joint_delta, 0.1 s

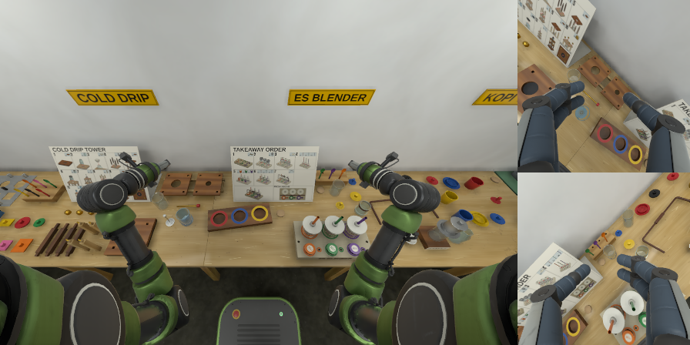R joints 29 3 139 43 -86 109, 524 -368 364, 63 -25 -73, -60 -76 -25, 38, tips 0 -28 146, 12 27 147, -12 27 147. L joints 29 3 139 43 -86 109, 525 362 365, 63 25 -74, 59 -77 25, 55, tips 0 37 145, 12 -35 147, -12 -35 147. Torso joints 676. Base. Head 0 52. Camera 108 -3 896, 62 0 -78, 0 -100 0

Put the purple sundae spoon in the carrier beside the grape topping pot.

R476521456461517538499t500500500i500500500m500500500 L498501500498500501501t500500500i500500500m500500500 B500500500
